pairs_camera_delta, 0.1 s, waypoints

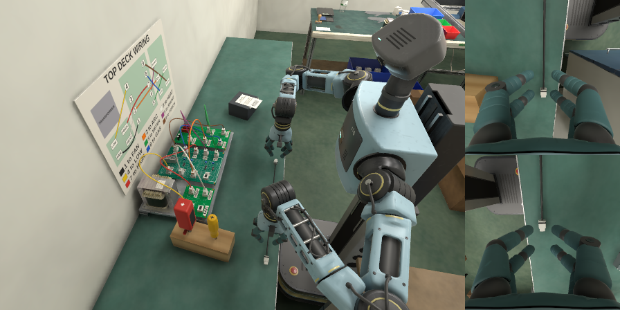R 185 -15 1050, 0 69 73, -98 -14 14, 26, tips 19 -21 131, 19 21 131, -19 21 131, -19 -21 131. L 114 252 801, 0 68 74, 98 14 -13, 25, tips 19 21 132, 19 -21 131, -19 -21 131, -19 21 131. Base. Camera 822, 0 -68 -73

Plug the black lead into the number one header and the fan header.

R: position x=+0 y=-1 z=+1 rotation rx=-0.2 ry=+0.0 rz=+0.0 grip=+1 index index_x=+0 index_y=+0 index_z=+0 ring ring_x=+0 ring_y=+0 ring_z=+0 | L: position x=+0 y=-1 z=+1 rotation rx=+0.0 ry=-0.3 rz=-0.1 grip=+1 thumb thumb_x=+0 thumb_y=+0 thumb_z=+0 middle middle_x=+0 middle_y=+0 middle_z=+0 ring ring_x=+0 ring_y=+0 ring_z=+0 | base forward=+0 left=+28 turn_left=-0.1
